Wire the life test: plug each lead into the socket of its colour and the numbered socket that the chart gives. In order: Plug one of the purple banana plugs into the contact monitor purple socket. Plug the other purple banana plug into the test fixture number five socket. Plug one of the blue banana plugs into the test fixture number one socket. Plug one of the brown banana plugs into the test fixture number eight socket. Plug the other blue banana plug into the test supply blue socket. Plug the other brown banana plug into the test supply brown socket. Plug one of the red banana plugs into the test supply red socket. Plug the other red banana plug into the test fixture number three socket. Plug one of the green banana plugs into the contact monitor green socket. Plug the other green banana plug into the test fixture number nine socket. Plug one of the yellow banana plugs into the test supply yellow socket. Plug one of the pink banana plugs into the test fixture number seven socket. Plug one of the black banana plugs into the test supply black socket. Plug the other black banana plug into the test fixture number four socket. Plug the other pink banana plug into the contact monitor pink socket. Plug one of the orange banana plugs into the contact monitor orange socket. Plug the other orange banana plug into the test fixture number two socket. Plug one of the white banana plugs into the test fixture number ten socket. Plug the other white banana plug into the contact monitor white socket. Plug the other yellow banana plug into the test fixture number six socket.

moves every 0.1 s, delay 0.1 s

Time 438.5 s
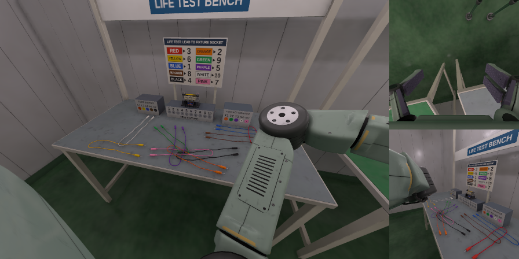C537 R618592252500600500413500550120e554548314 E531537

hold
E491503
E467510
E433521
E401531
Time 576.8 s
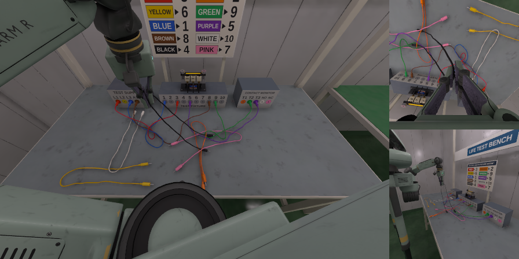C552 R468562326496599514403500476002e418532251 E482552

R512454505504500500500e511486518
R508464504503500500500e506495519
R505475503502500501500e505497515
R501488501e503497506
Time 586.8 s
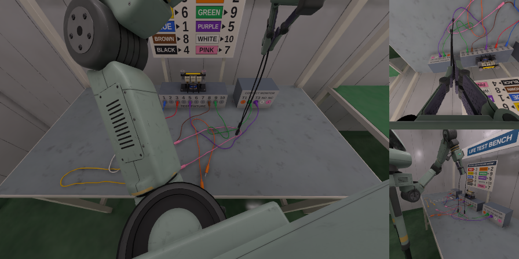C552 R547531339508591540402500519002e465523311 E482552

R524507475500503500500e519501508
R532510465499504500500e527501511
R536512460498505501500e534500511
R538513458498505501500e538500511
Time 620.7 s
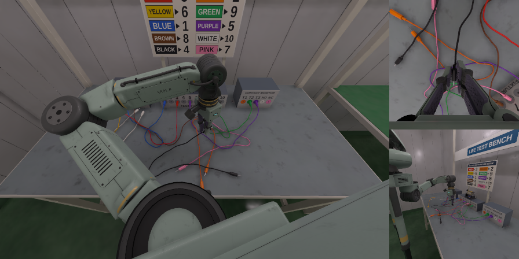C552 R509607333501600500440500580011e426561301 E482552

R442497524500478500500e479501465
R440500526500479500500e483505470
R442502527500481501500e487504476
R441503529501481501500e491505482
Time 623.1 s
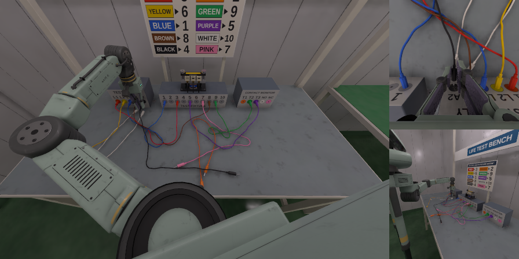C552 R429617380500600501400500500011e418567290 E482552

R500499504500498500500
R500499505
R501499506
R500500506
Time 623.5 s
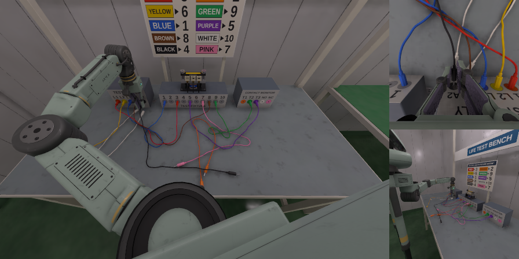C552 R429617381500600501400500498011e419567292 E482552

R500500506
R500500506
R500500507
R500500508
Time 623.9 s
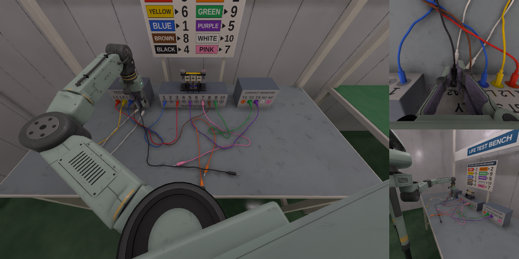C552 R429617383500600500400500498011e420567294 E482552

R500500508
R500500510
R500500511
R501501512
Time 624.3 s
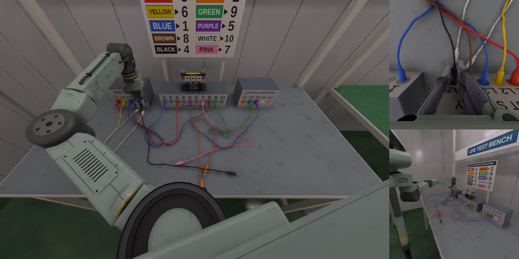C552 R429617385501600498400501498011e422567296 E482552

R500501512
R500500514
R500500514
R500501501501500500500
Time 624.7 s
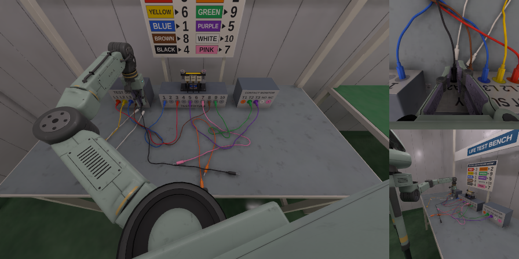C552 R429617386501600497400501498012e423567299 E482552

hold
hold
hold
hold
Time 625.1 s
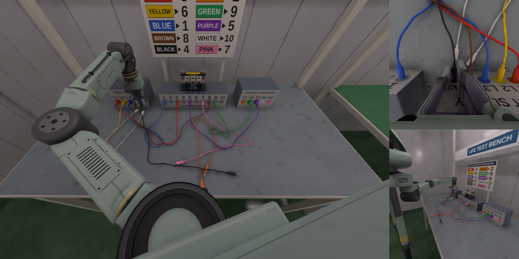C552 R429617386501600497400501498011e423567298 E482552

hold
R500501501
R500501500
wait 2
R500501500500500500512
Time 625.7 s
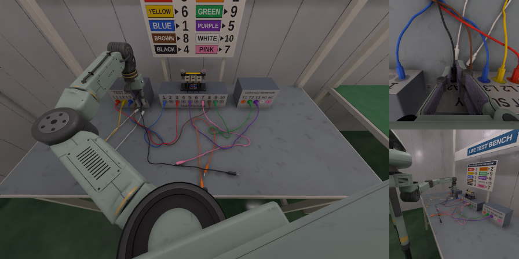C552 R429617386501600498400501498011e423567298 E482552

R500501501
R500501501500500501500
hold
hold
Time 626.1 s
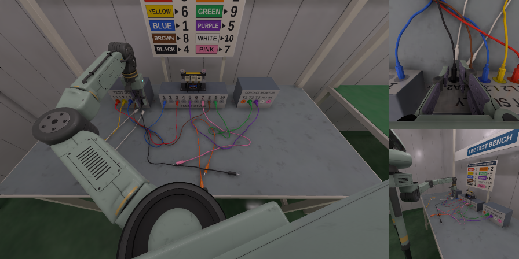C552 R429617386500600498400500498023e423567298 E482552

hold
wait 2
R500493495
R502485488501500500500
R511477478
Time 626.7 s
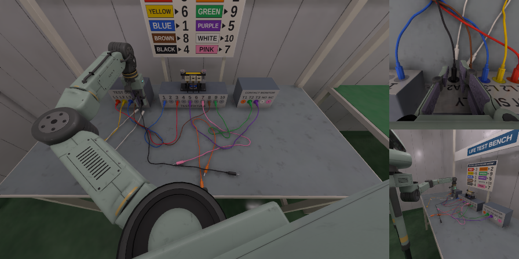C552 R429616385500600498400500498023e422567297 E482552

R523476471502500499513e487487475
R539482468e489488477
R554489467e493492484
R561495468e497495492
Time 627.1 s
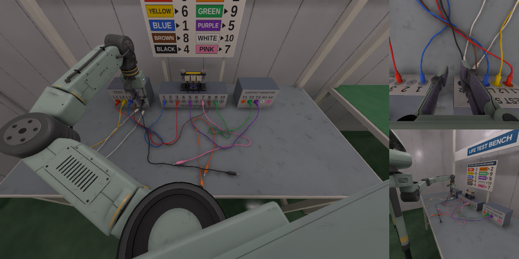C552 R439607374500600501400500498029e417562287 E482552

R562496468e500495498
R564495467e502494502
R563495467e505491506
R564496467
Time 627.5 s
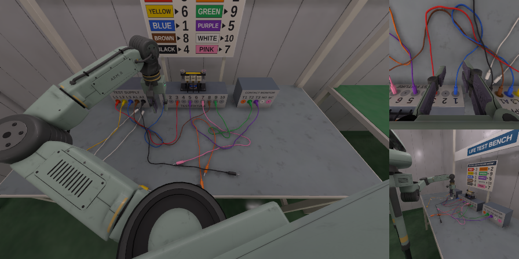C552 R465605361500600501400500498036e417559285 E482552

R564496467
R564496467
R564495467e519485523
R562495468e524482526
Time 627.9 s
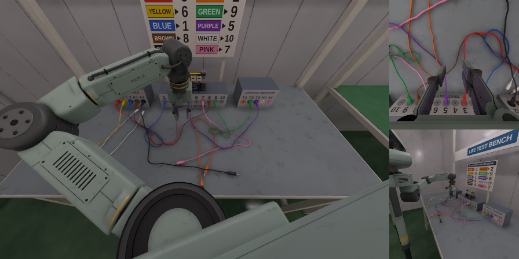C552 R492603346500600501400500498036e421555291 E482552

R564495467e529483530
R565496467e535482532
R563496468e539486534
R563495467e545497540
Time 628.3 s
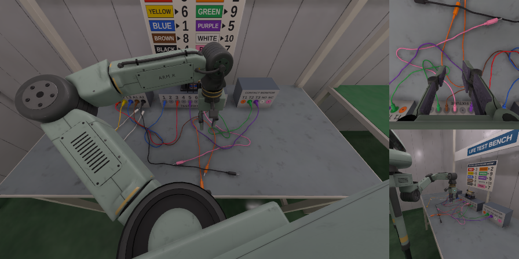C552 R518601333500600501400500498036e433547303 E482552

R563495467e551497539
R559496469e554502537
R555496471e555503532
R541497479
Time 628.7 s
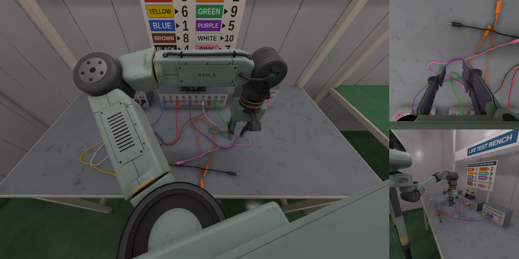C552 R547599318500600500400500498036e460546323 E482552

R524498488
R512499494
hold
R501500500
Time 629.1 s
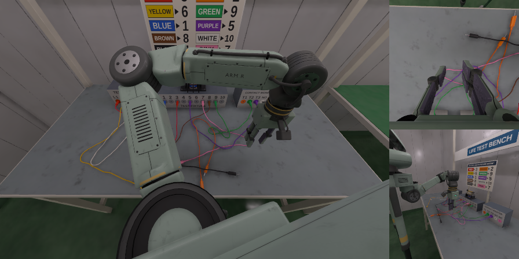C552 R556598313500600500400500498036e467544325 E482552

hold
B499501500
B495506500
B487515498
B481522497
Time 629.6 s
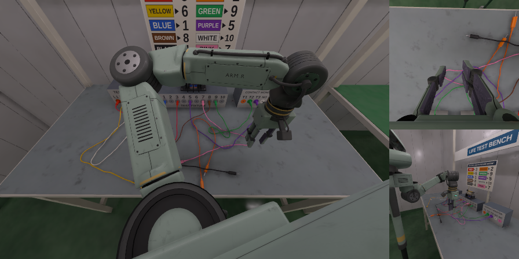C553 R556598313500600500400500498036e466544323 E482552

B479525497
B483521498
B491511499
hold
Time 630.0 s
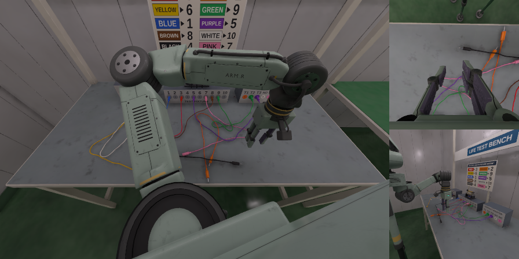C552 R556598313501600500400501498036e467544325 E482552

hold
hold
hold
hold
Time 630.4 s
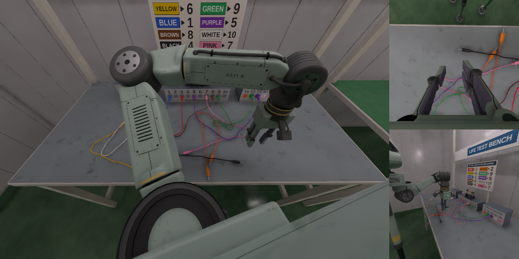C552 R556598313500600500400501498036e467544325 E482552

hold
R499502499500505500500
R497504498500512500500
R494508498500523500500
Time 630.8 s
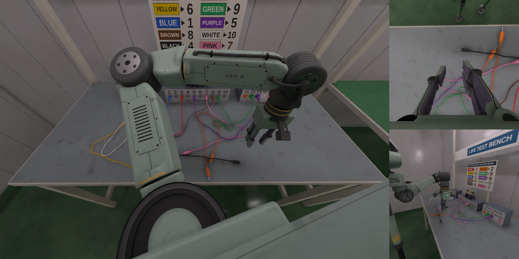C552 R556599313501600500400501506036e466546326 E482552

R490512497500533501500
R488514495500540501500e493526506
R488516494500545500500e492528505
R488516495500547500500e491528504
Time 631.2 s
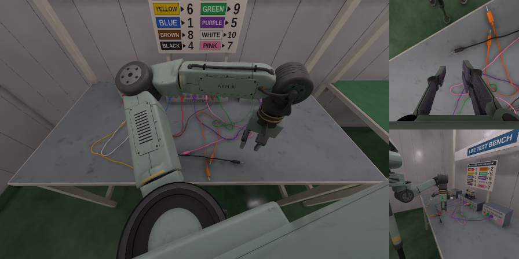C552 R551605311500600500419500559036e463557328 E482552

R488516495500547500500e491526502
R487517495500548500500e488511496
R487517495500547500500e487508495
R488515495500544500500e490515497
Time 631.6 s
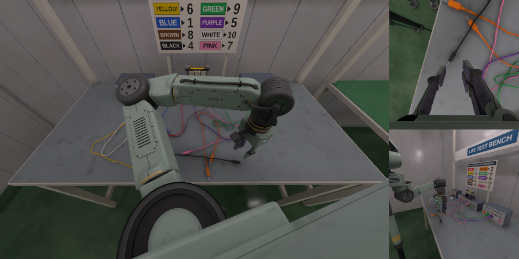C552 R546611309500600500468500595036e460563328 E482552

R490513495500538500500e493520499
R493510497500529500500
R496505498501518500500
R498502499500508501500
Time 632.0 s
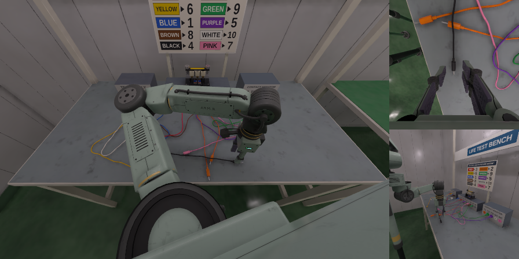C552 R543616307501600500519500598036e456571327 E482552

R499501500500502501500
hold
hold
hold
R500504500500499500490
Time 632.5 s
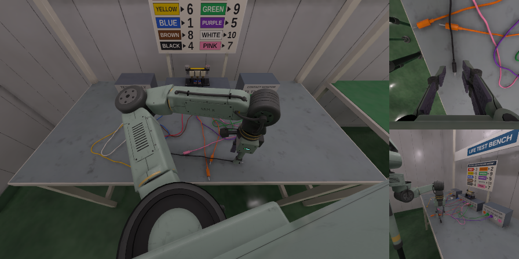C552 R542616307500600500521500598036e456571327 E482552

R500511500500497500500
R500520500500495501500
R499524500500495502500
R500521500501496501500
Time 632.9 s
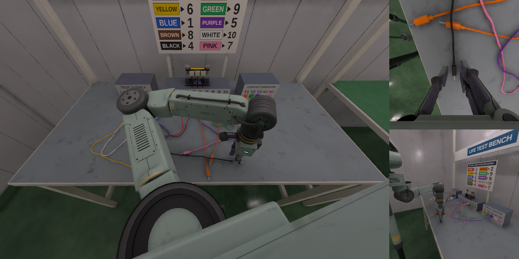C552 R542622307499600500516500599027e456573327 E482552

R500514500501498500474
R500507500
R500503500
hold
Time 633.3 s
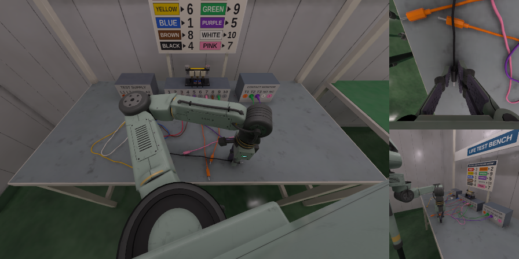C552 R542628307498600501513500599013e456576327 E482552

hold
R500492500
R499482500
R497466501499498500500e497477497
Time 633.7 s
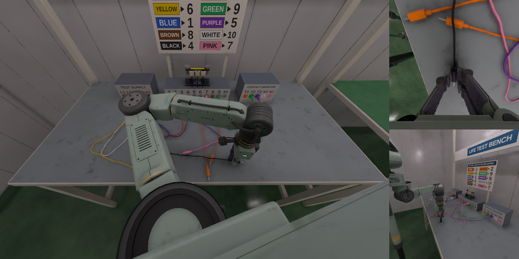C552 R542625307498600501514499599011e456576327 E482552

R493452504499496499500e489457489
R485444508500491499500e480455482
R478445511500486499500e473456473
R472448517499481500500e468457466
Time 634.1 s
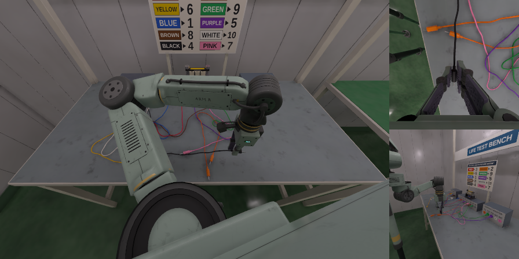C552 R538605309500600501504499600011e451562323 E482552

R469454522499478500500e470470467
R469465531500474500500e475483472
R470477540500471500500e480489477
R473489546500469501500e486492483
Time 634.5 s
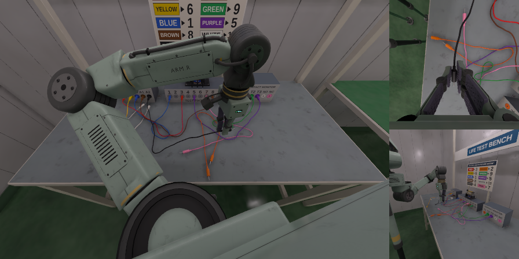C552 R525588320500600500470500596011e439548310 E482552

R475496549500469501500e491493488
R476500550501469501500e494494491
R476502551501468500500e497495494
R475508550502469500500e498499497
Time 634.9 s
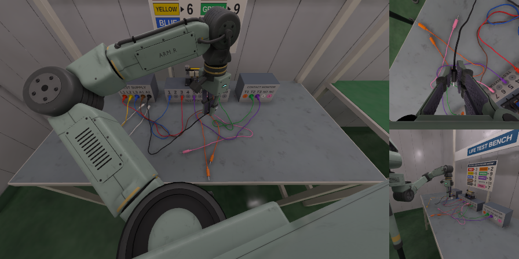C552 R514586340500600499431501573011e435546304 E482552

R475514550502470500500e498502499
R475521548503472500500
R475527546503474499500e497518506
R475533545504475499500
